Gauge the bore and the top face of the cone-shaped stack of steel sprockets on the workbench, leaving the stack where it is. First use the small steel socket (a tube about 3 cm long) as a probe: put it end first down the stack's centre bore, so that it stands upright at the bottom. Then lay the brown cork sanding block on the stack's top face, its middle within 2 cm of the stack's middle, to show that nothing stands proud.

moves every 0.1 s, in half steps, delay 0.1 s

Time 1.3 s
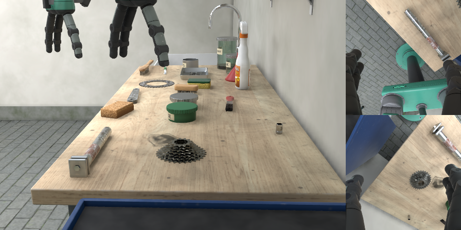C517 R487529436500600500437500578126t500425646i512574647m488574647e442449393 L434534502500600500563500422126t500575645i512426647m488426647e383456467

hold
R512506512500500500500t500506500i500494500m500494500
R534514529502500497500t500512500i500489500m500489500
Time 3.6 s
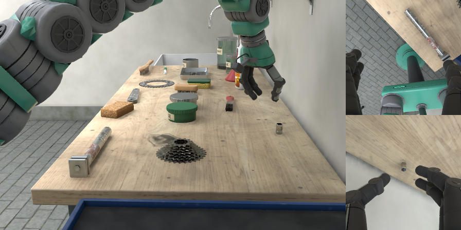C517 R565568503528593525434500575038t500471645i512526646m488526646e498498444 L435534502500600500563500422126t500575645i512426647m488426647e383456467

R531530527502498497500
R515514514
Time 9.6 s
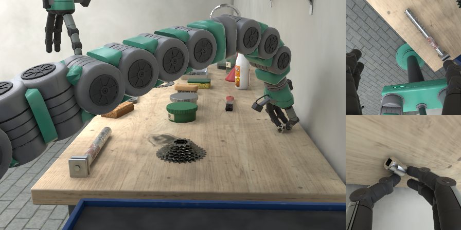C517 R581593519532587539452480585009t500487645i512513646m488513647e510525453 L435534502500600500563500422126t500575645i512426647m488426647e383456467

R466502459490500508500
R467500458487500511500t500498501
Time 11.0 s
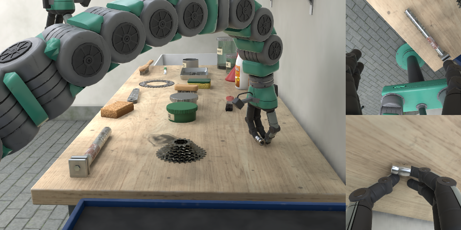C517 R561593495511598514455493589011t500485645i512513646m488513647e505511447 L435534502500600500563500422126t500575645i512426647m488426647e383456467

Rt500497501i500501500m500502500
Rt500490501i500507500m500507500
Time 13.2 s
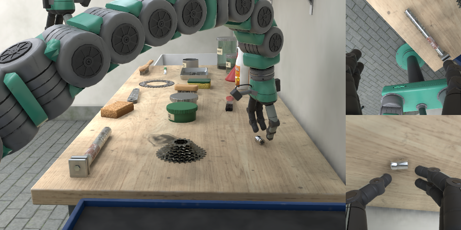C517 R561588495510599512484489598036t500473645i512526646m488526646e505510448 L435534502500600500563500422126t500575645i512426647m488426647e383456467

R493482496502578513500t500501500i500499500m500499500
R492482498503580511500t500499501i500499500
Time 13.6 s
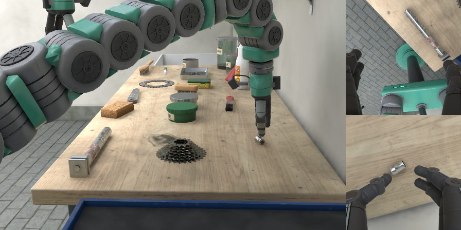C517 R560585494508599509540489591036t500472645i512525646m488525646e504512450 L435534502500600500563500422126t500575645i512426647m488426647e383456467

R491490495501582510500t500501500i500501500m500501500
R490494494500580507500m500501500e495506509
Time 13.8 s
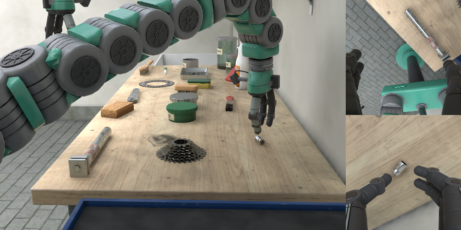C517 R559583494507600507565490575035t500473645i512525646m488525646e503513452 L435534502500600500563500422126t500575645i512426647m488426647e383456467

R491496495500576507500e497502505
R493494496501570505500e498498503
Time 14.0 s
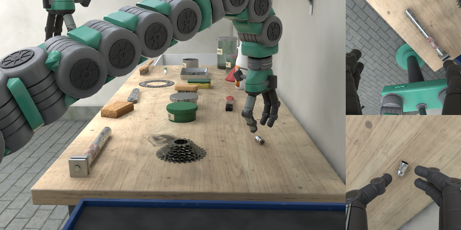C517 R558583493506600506583492555036t500473645i512526646m488526646e502513452 L435534502500600500563500422126t500575645i512426647m488426647e383456467

R495496497501564505500e501494498
R497496498501544503500e501492498
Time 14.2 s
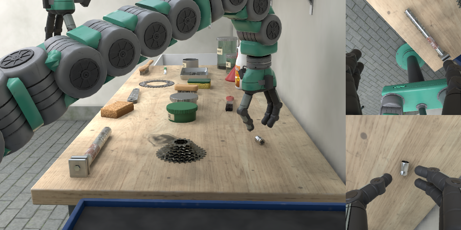C517 R557582493506600505594493534036t500473645i512526646m488526646e502512452 L435534502500600500563500422126t500575645i512426647m488426647e383456467

R498498499499522502500
R498500499
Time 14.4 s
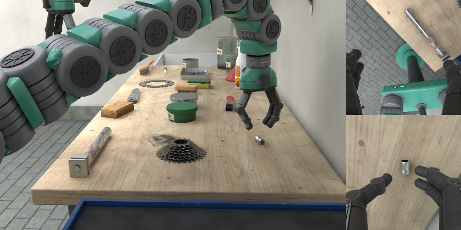C517 R557582493505600504597494525036t500473645i512526646m488526646e502512452 L435534502500600500563500422126t500575645i512426647m488426647e383456467

R500502500500500500500
Rt500501500i500499500
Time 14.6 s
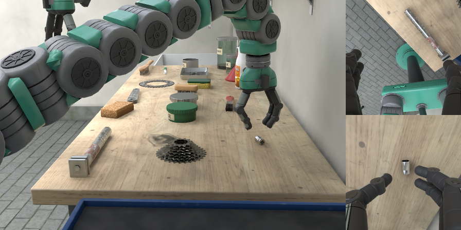C517 R557582492505600504597494525036t500473645i512526646m488526646e502512452 L435534502500600500563500422126t500575645i512426647m488426647e383456467

R503512502499498502500t500502500m500499500
R508526507498498503500t500501500i500500501m500500501e519534511
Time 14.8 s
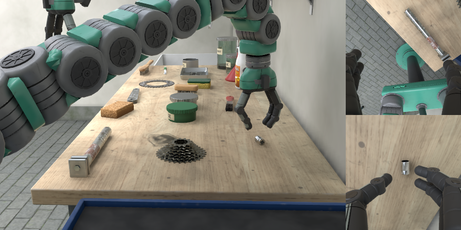C517 R557583493505600504597494526035t500474645i512525646m488526646e503513453 L435534502500600500563500422126t500575645i512426647m488426647e383456467

R508540510496498507500t500501500i500499500m500499500e529548514
R507544508494498506500t500505499i500496499m500496499e532556512
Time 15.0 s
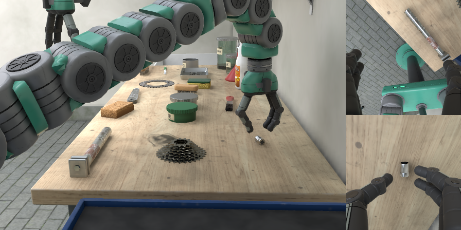C517 R558587494503600503596496526034t500474645i512525647m488526647e506518454 L435534502500600500563500422126t500575645i512426647m488426647e383456467

R504540505494498506500t500501500i500499500m500499500e526546506
R502532504m500499500e519526499
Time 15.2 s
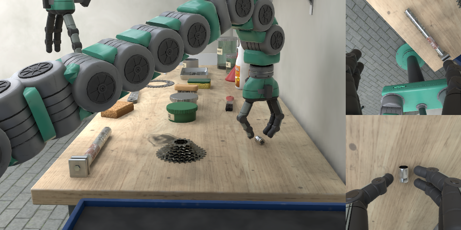C517 R558591494501600500596499527029t500477645i512523646m488524646e509523455 L435534502500600500563500422126t500575645i512426647m488426647e383456467

R502518501i500500501
hold
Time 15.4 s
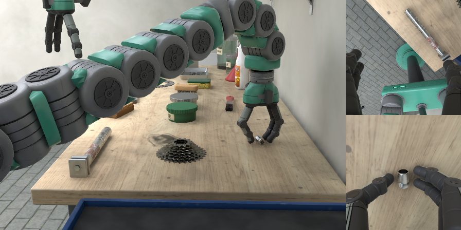C517 R559593494501600500596500527031t500476645i512524647m488524646e510524455 L435534502500600500563500422126t500575645i512426647m488426647e383456467

hold
R497502501i500499500
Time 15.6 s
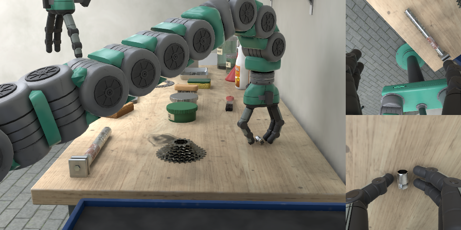C517 R559593494501600500596499527031t500476645i512523647m488524646e510524454 L435534502500600500563500422126t500575645i512426647m488426647e383456467

Rt500504500i500495500m500495500
hold
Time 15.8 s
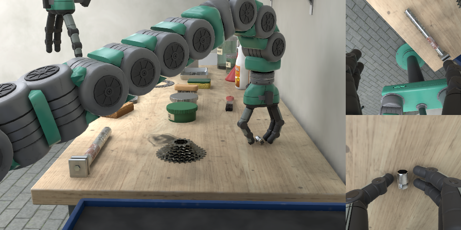C517 R559593494501600500596499527030t500476645i512523647m488523646e509523454 L435534502500600500563500422126t500575645i512426647m488426647e383456467

Rt500504500i500495500
R500502500t500504500i500495500m500495500
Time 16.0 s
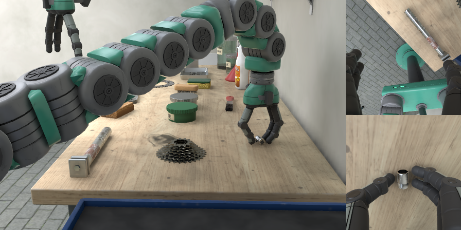C517 R559593494501600500596499527024t500479645i512520647m488520646e509523454 L435534502500600500563500422126t500575645i512426647m488426647e383456467

Rt500504500i500495500m500495500
Rt500504500i500495500
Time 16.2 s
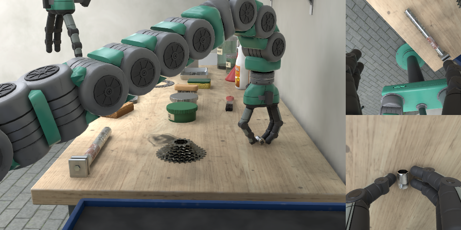C517 R559593494501600500596499527020t500480645i512518647m488517646e510524454 L435534502500600500563500422126t500575645i512426647m488426647e383456467

Rt500502500i500498500m500495500
Rt500499500i500499500m500495500
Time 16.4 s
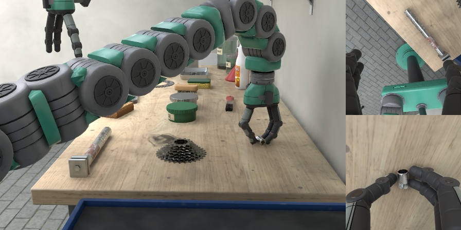C517 R559593494501600500596499527018t500481646i512518647m488515647e510524454 L435534502500600500563500422126t500575645i512426647m488426647e383456467

Rm500495500
Rt500503499i500497499m500499499
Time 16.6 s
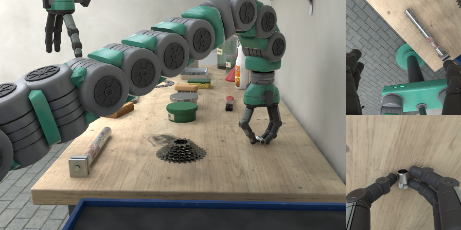C517 R559593494501600500596499527018t500480646i512517647m488513647e510524454 L435534502500600500563500422126t500575645i512426647m488426647e383456467

Rt500507498i500495499m500498499
Rt500511497i500493498m500496498
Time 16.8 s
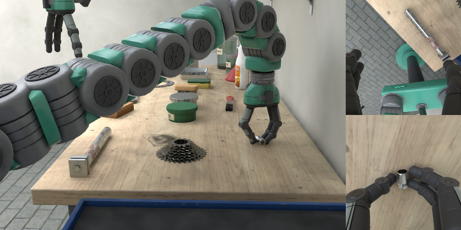C517 R559593494501600500596499527017t500481645i512517647m488513647e510524454 L435534502500600500563500422126t500575645i512426647m488426647e383456467

Ri500493498m500495498
Ri500492498m500494498
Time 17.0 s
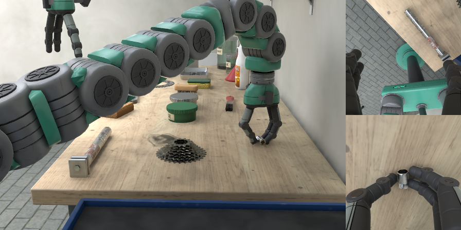C517 R559593494501600500596499527016t500483645i512517647m488513646e510524454 L435534502500600500563500422126t500575645i512426647m488426647e383456467

Rt500508497
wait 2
R497492501502500497500
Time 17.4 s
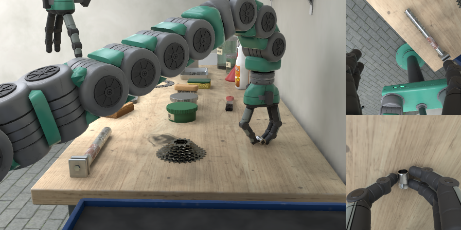C517 R559593494501600500596499527015t500483645i512517647m488513646e510524454 L435534502500600500563500422126t500575645i512426647m488426647e383456467

R497478501508500491500
R498468499514502485500e460420474
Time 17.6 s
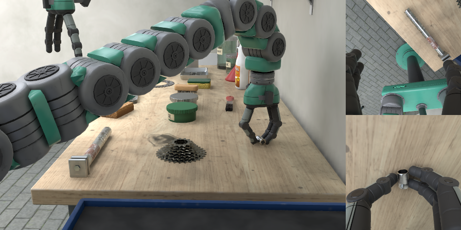C517 R559592494502600501596498527015t500483645i512517647m488513646e508518453 L435534502500600500563500422126t500575645i512426647m488426647e383456467

R499472497516510481500e455422467
R495480497518514481500e454430459
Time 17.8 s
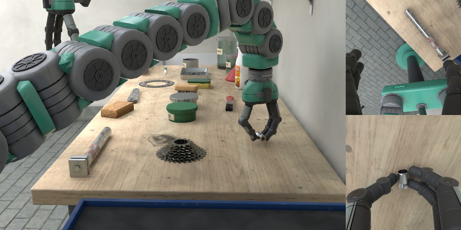C517 R559589494508599507596491525015t500482645i512517647m488513646e503511450 L434534502500600500563500422126t500575645i512426647m488426647e383456467

R496482495522520478500 L500500500
R496482500526524478500
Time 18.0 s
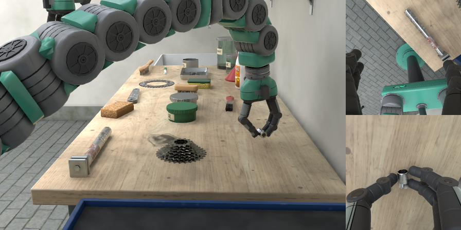C517 R559587494515598513597482519015t500482645i512517647m488513646e499504445 L435534502500600500563500422126t500575645i512426647m488426647e383456467

R498482496529528478500 L500500500
R497480494533532480500
